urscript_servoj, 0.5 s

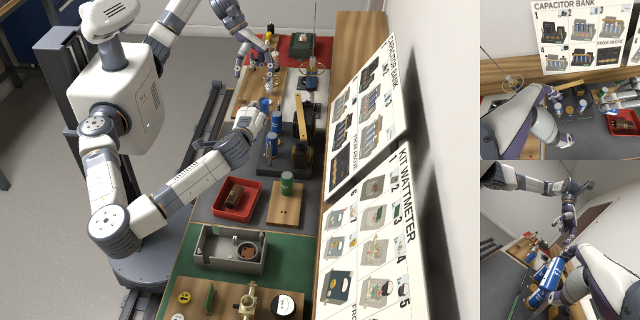R joints 87 63 -76 111 147 -44 -62, 477 -96 195, 14 60 -78, -1 79 61, 70, tips 15 5 124, 24 90 126, 7 90 126, -10 42 56, -22 42 51. L joints 143 45 -110 119 105 -62 99, 454 64 262, -6 -52 -85, -96 -20 19, 76, tips 15 -1 124, 24 -92 126, 7 -92 125, -10 -40 66, -21 -39 60. Torso joints 547. Base. Camera 673 -1025 986, -18 70 -69, 98 19 -7
servoj([1.5203, 1.0968, -1.3269, 1.9385, 2.5628, -0.7642, -1.0842]) # right
rq_move(68) # right
set_thumb([0.015, 0.005, 0.124]) # right
set_index([0.024, 0.090, 0.126]) # right
set_middle([0.007, 0.090, 0.126]) # right
set_ring([-0.010, 0.042, 0.056]) # right
set_little([-0.022, 0.042, 0.051]) # right
servoj([2.4911, 0.7769, -1.9121, 2.0842, 1.8354, -1.0810, 1.7307]) # left
rq_move(53) # left
set_thumb([0.015, -0.001, 0.124]) # left
set_index([0.024, -0.092, 0.126]) # left
set_middle([0.007, -0.092, 0.125]) # left
set_ring([-0.010, -0.040, 0.066]) # left
set_little([-0.021, -0.039, 0.060]) # left
set_torso([0.547])
set_base([0.000, 0.000, 0.0000])

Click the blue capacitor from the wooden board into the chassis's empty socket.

servoj([1.1582, 0.9213, -1.0471, 2.0038, 2.5238, -0.6092, -1.0408]) # right
rq_move(108) # right
set_thumb([0.016, 0.022, 0.124]) # right
set_index([0.023, 0.081, 0.126]) # right
set_middle([0.007, 0.084, 0.125]) # right
set_little([-0.021, 0.041, 0.051]) # right
servoj([2.4760, 0.6850, -1.9370, 2.1190, 1.7721, -1.0141, 1.9468]) # left
rq_move(52) # left
set_thumb([0.015, -0.002, 0.124]) # left
set_index([0.024, -0.093, 0.126]) # left
set_base([0.000, 0.000, -0.0001])
